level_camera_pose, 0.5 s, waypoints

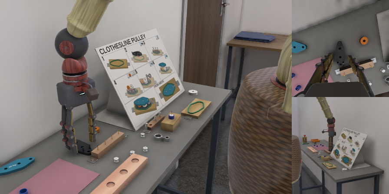R -180 452 749, 1 100 0, 72 -1 70, 57. Camera 1264, 0 39 92, 100 0 0
R455613437501600500572499570057

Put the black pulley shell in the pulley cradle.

R455617437501600500572499570057
